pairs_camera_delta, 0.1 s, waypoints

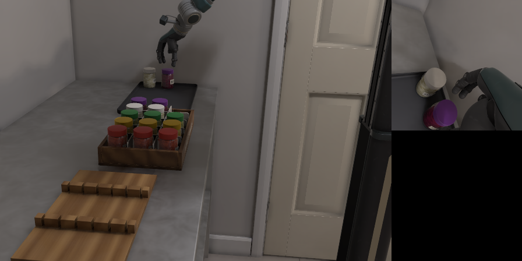R -108 -267 1629, -4 93 36, -65 -30 70, 55, tips 15 11 124, 23 82 125, 6 82 125, -10 40 66, -22 40 59. Base. Camera 446, 3 -93 -36

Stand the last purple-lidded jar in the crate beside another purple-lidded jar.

position x=-1 y=+23 z=+9 rotation rx=+0.6 ry=-0.1 rz=-0.1 grip=+1 thumb thumb_x=-1 thumb_y=+0 thumb_z=+0 index index_x=+1 index_y=+0 index_z=+0 middle middle_x=+0 middle_y=+0 middle_z=+0 ring ring_x=+0 ring_y=+1 ring_z=-1 little little_x=+0 little_y=+0 little_z=-1 | base forward=+0 left=-1 turn_left=+0.0
